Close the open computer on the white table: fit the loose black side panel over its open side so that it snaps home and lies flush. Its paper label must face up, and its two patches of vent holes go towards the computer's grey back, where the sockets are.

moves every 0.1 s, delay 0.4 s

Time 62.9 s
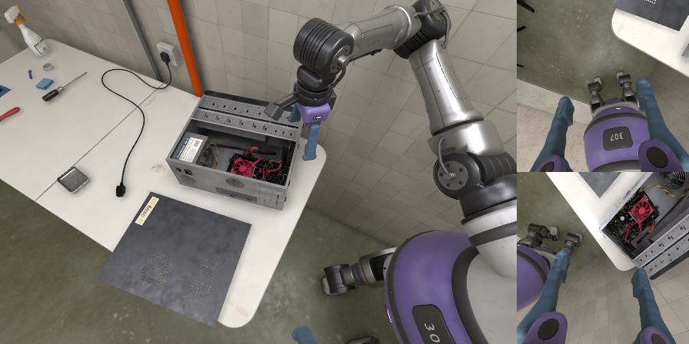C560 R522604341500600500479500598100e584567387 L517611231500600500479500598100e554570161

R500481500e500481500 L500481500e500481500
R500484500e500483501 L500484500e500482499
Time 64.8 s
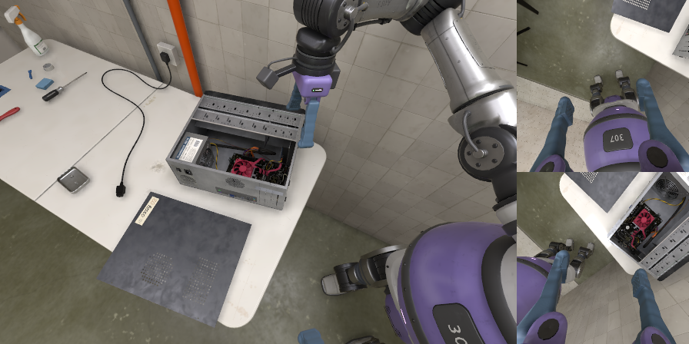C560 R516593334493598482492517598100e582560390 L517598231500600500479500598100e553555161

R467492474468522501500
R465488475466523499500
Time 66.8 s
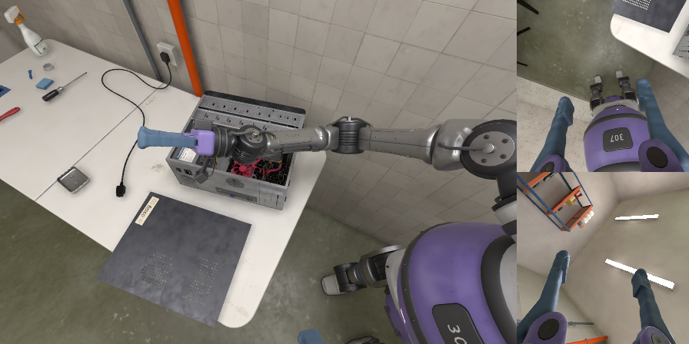C560 R439588323407464491536421450100e559636355 L517598231500600500479500598100e553555161

R500550477455514489500e487508457
R501545479455516490500e485502460
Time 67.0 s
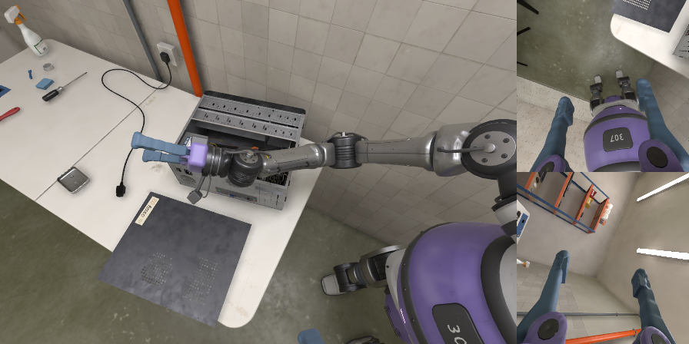C560 R435600322404475510523404484100e556641346 L517598231500600500479500598100e553555161

R500540483456518490500e483496462
R499534487458519491500e480491466
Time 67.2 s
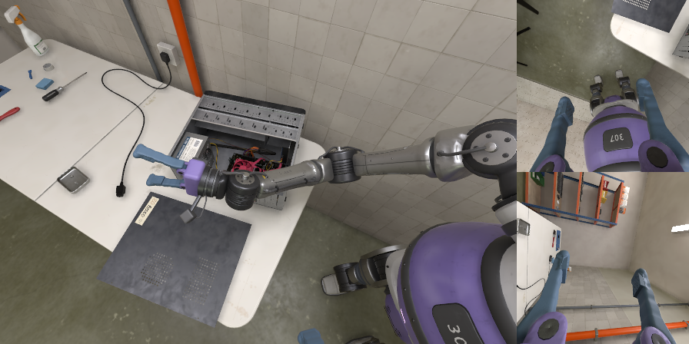C560 R434612318403491524513403519100e554644336 L517598231500600500479500598100e553555161

R500528488461520491500e480487470
R501523486465519491500e480485474
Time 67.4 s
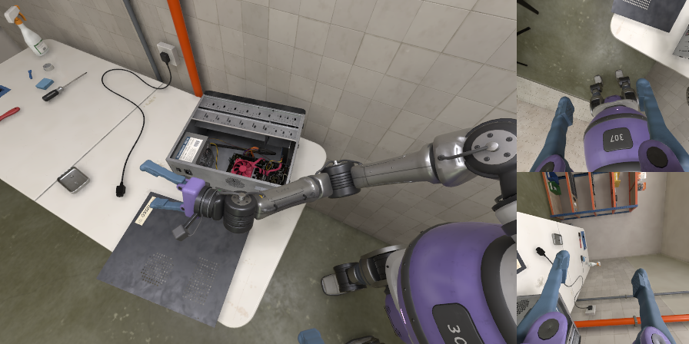C560 R434622313407510534509414550100e552644327 L517598231500600500479500598100e553555161

R503517484469518491500e482484477
R505514481473517491500e485484479
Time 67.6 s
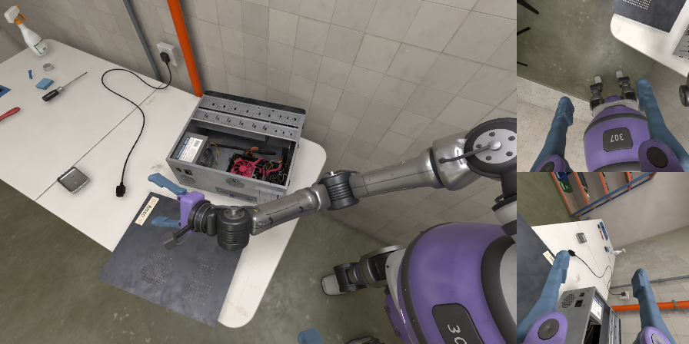C560 R434631309413530540511434574100e548642319 L517598231500600500479500598100e553555161

R506511480477515492500e487485482
R506508480481512493500e490487485
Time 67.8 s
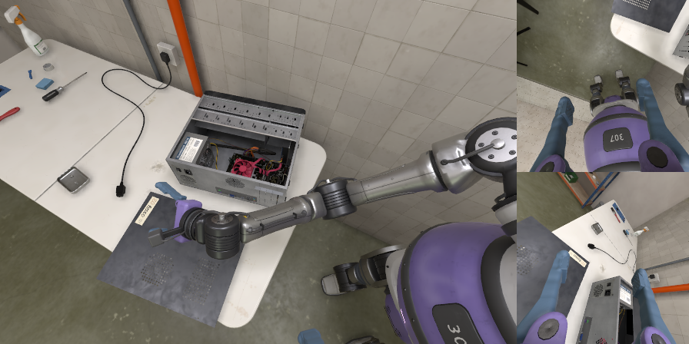C560 R434637306423548541520456588100e544639313 L517598231500600500479500598100e553555161

R506506482484510493500e491488488
R506504484488508494500e493490490
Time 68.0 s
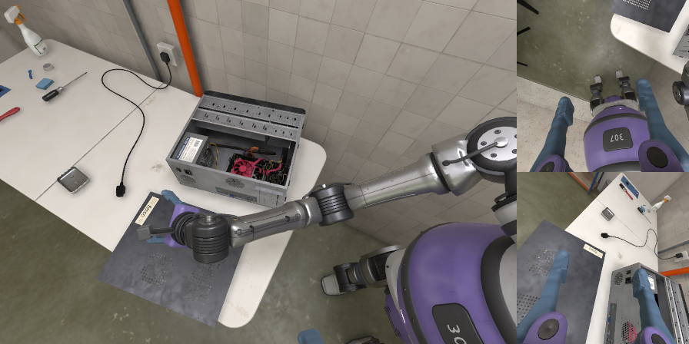C560 R435640302432563539530475592100e540636308 L517598231500600500479500598100e553555161

R505503488491506495500e495493492
R504501491494504497500e497495495
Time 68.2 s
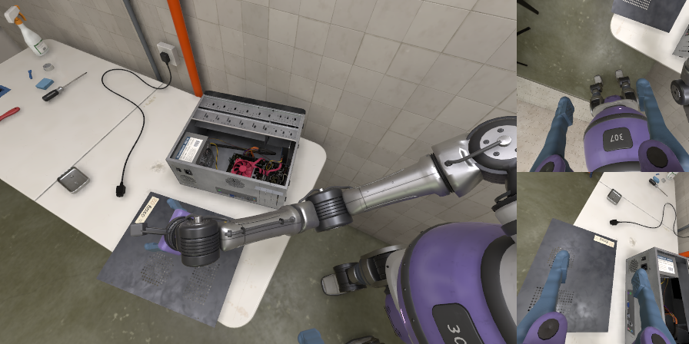C560 R437643298441573535538488591100e538633304 L517598231500600500479500598100e553555161

R502501495497502498500
hold
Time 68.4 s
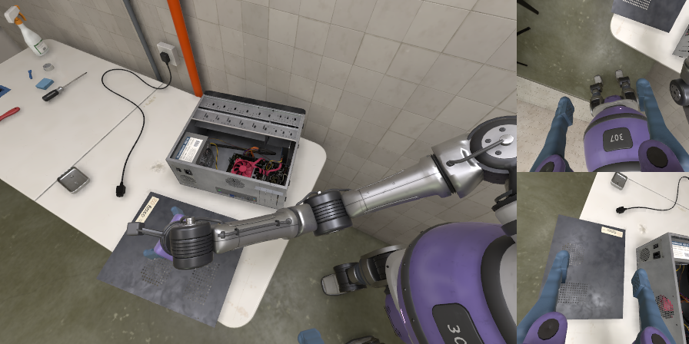C560 R438644294447579530545496589100e536631302 L517598231500600500479500598100e553555161

hold
R500512501500500500460
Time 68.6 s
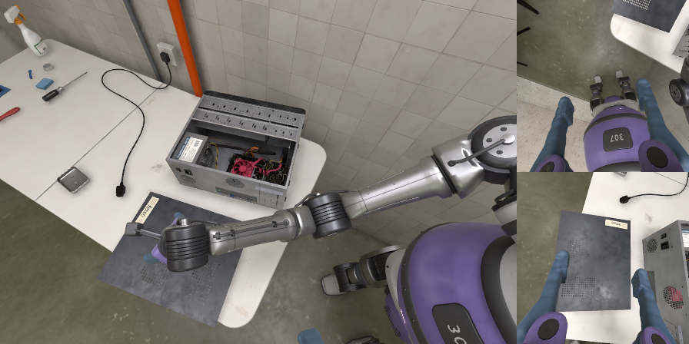C560 R439644291451583528548499588100e536629301 L517598231500600500479500598100e553555161

R500526500500500500460
R500539500500500500460
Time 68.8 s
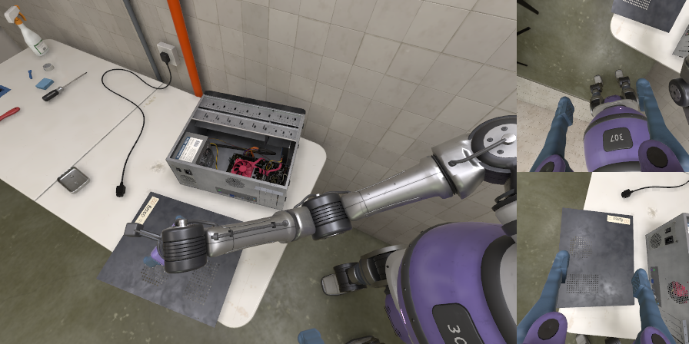C560 R440645291453584527549500587100e536629300 L517598231500600500479500598100e553555161

R500546499
R500550499500500501460
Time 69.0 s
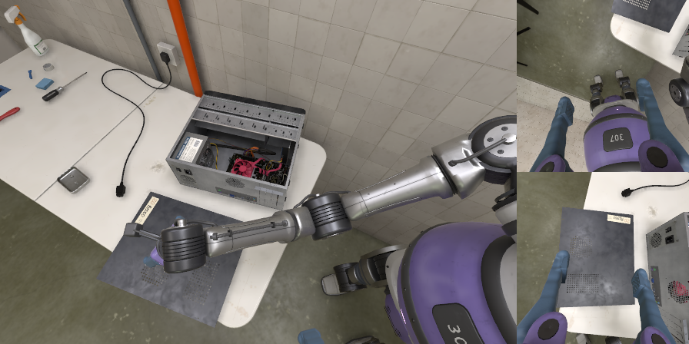C560 R439645291452584527549500587100e536630301 L517598231500600500479500598100e553555161

R500551499500500501460
R500552499500499500460
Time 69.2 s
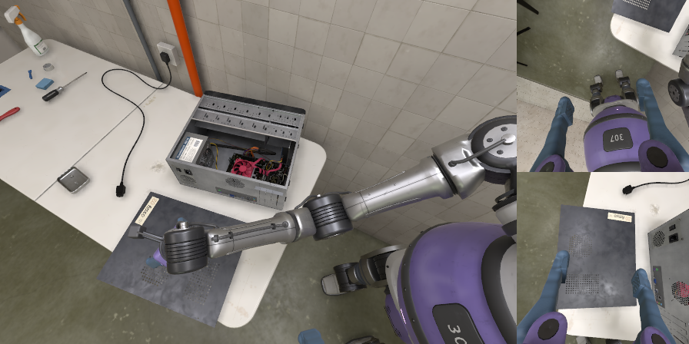C560 R440652291453584527549500587094e538632301 L517598231500600500479500598100e553555161

R500551499500499500460
R501548499500500500469
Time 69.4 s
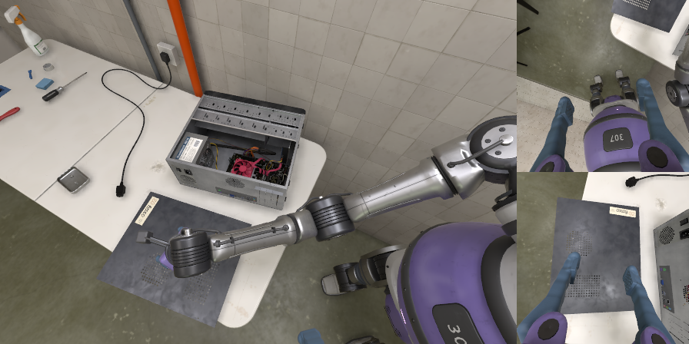C560 R439663290453584527550500587060e540635301 L517598231500600500479500598100e553555161

R501543499
R500533499
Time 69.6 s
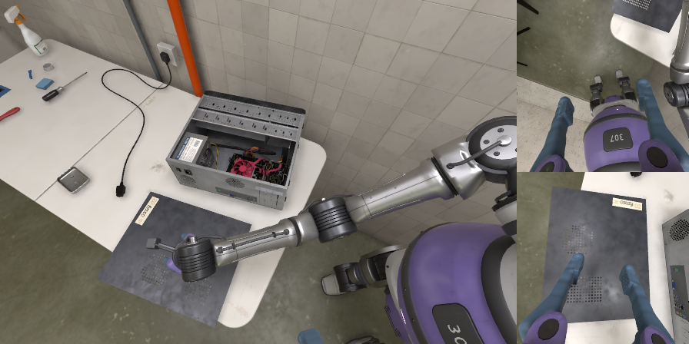C560 R439675290453584527550500587044e542636301 L517598231500600500479500598100e553555161

R500523500
R500515500
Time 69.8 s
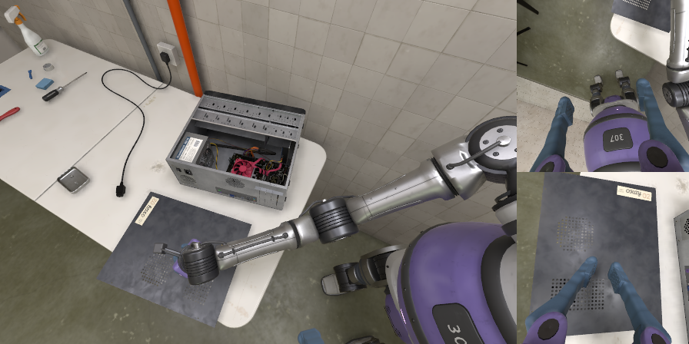C560 R440686290453584527549500587020e542636300 L517598231500600500479500598100e553555161

R500512500
R500511500
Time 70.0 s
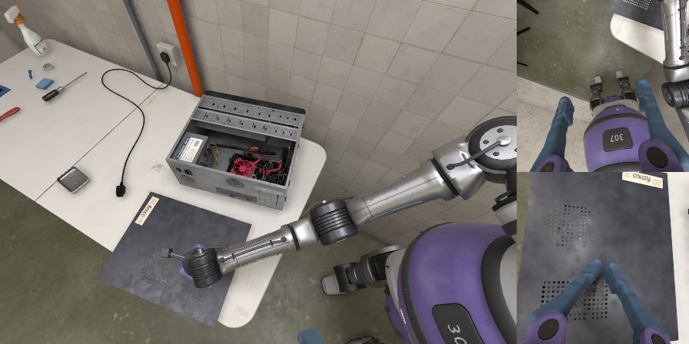C560 R440695290453584527549499587000e541635299 L517598231500600500479500598100e553555161

R501512500
R502513500
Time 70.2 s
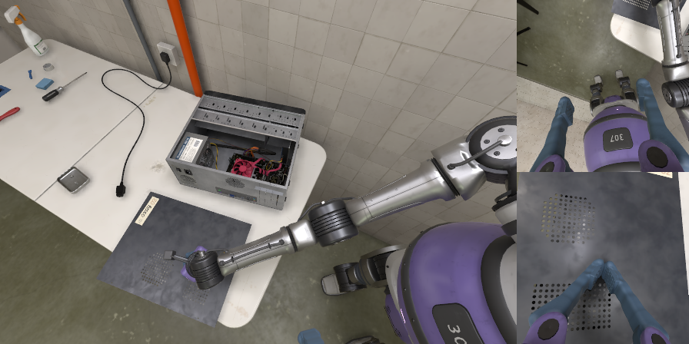C560 R440700290453584527549500587000e540634298 L517598231500600500479500598100e553555161

hold
hold
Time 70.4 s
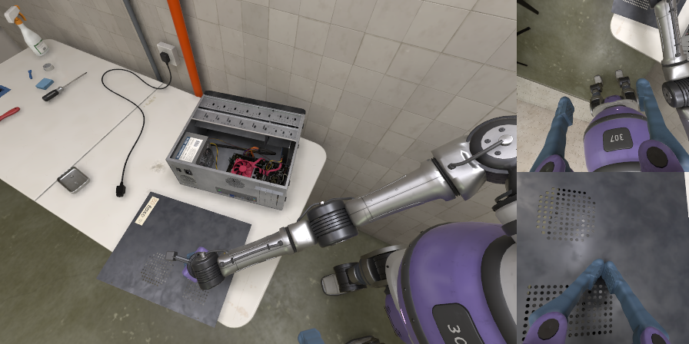C560 R439701290452583527549500587000e539632298 L518598231500600500479500598100e553555161

hold
R513515495
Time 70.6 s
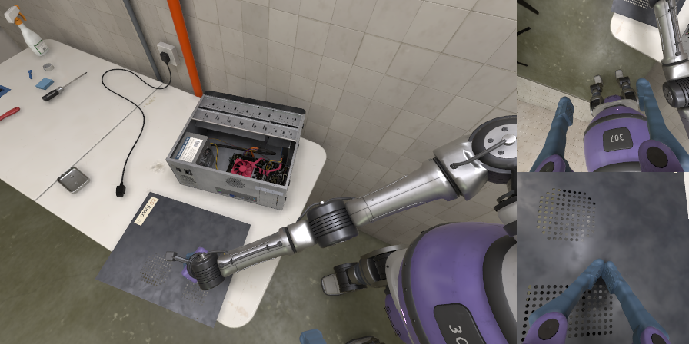C560 R439701290451583527549500587000e538631297 L518597231500600500479500598100e553555161

R524516488
R533516482
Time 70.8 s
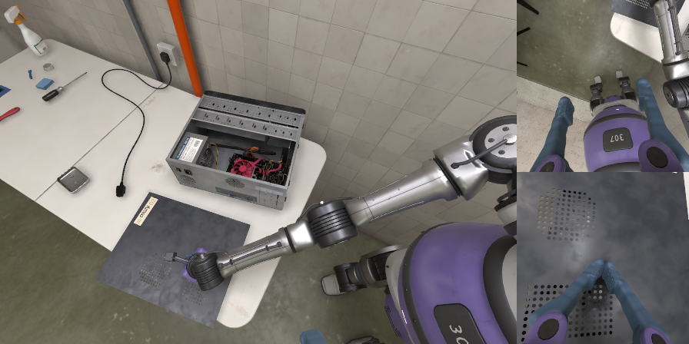C560 R439701290451583527549501587000e538631297 L518598231500600500479500598100e553555161

R537516481
R537516480
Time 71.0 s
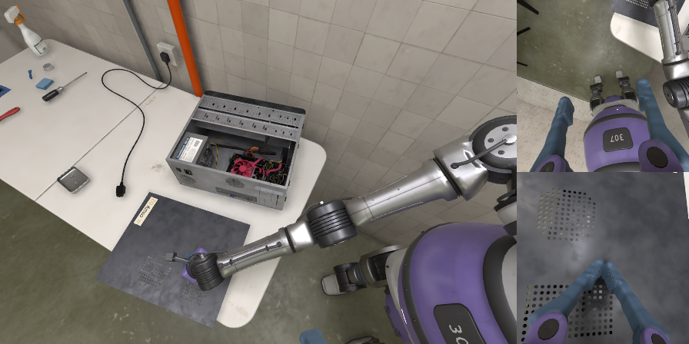C560 R440701289451583527549501587000e540634297 L518598231500600500479500598100e553555161

R536516481
R536516480
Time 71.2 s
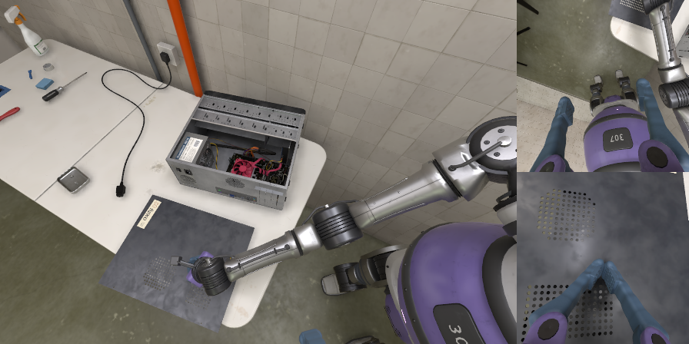C560 R446701285451583527549501587000e547640297 L518598231500600500479500598100e553555161

R536516480
R536517480e524513500
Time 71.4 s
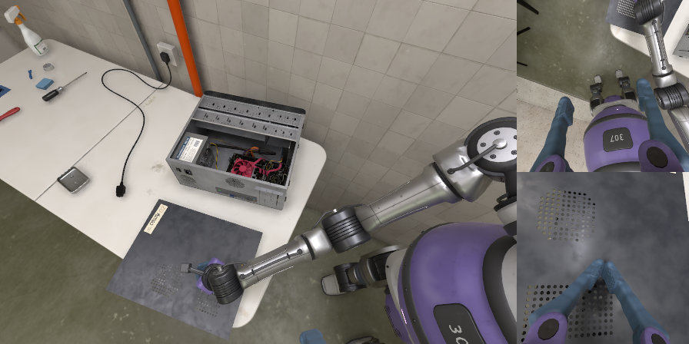C560 R453701280450582527549501587000e553646297 L518598231500600500479500598100e553555161

R535517481e519511507
R530518485e515509507
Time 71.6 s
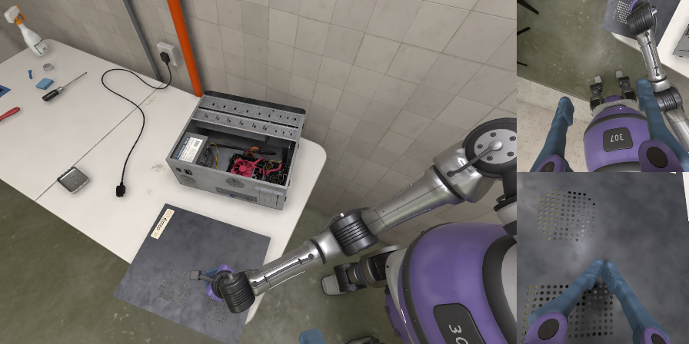C560 R460701276450582527549501587000e559649296 L518598231500600500479500598100e553555161

R523517490e511506505
R514515496e506503504
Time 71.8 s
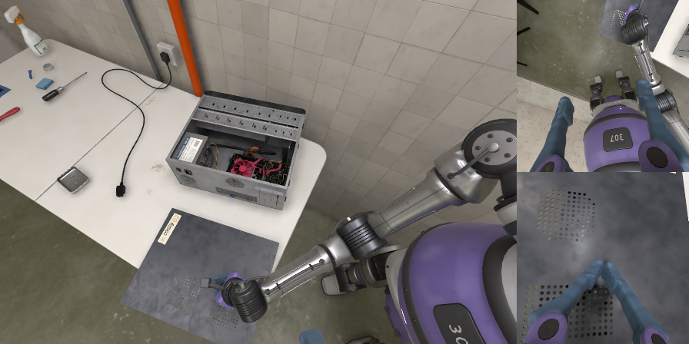C560 R467701271450582527549501587000e564652296 L518598231500600500479500598100e553555161

hold
hold
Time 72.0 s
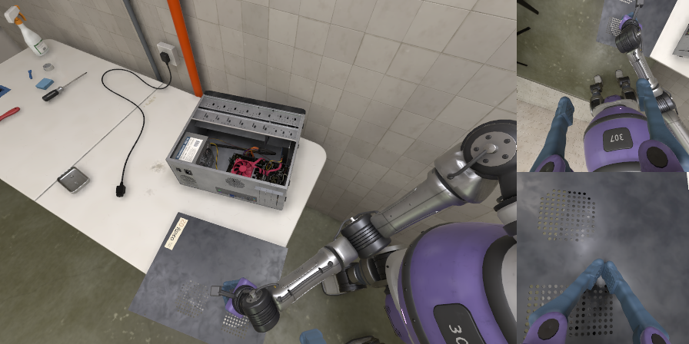C560 R474702267450583527549501587000e567654297 L518598231500600500479500598100e553555161

R502499501501498497500
R501486500504494496500
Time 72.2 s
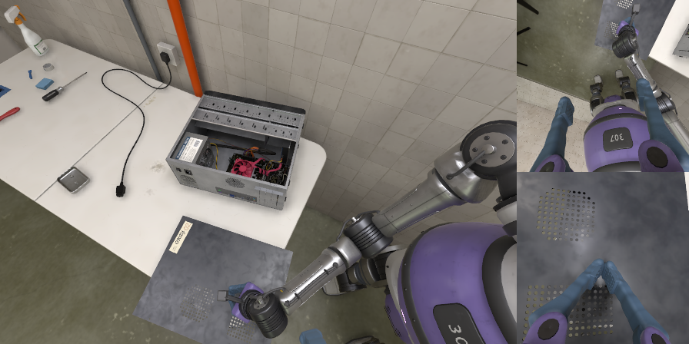C560 R476702266451583527549501587000e568654298 L518597231500600500479500598100e553555161

R497483500510482494500
R499491500517471490500
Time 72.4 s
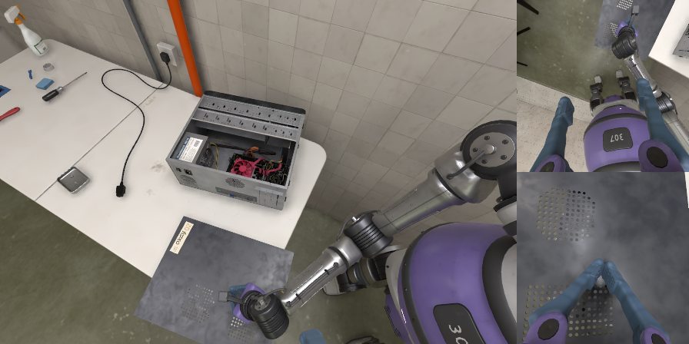C560 R476702266451583527549501587000e568654298 L518598231500600500479500598100e553555161

R500498500521463487500
R500501500524458485500
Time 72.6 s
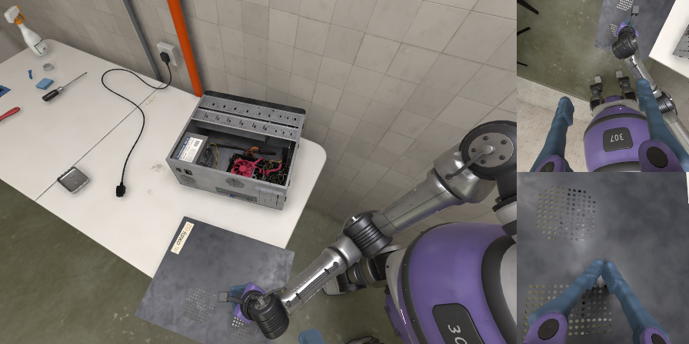C560 R476700266452584527545497589000e568654298 L517598231500600500479500598100e553555161

R500501500525456485500
R501500500523458486500e484491519
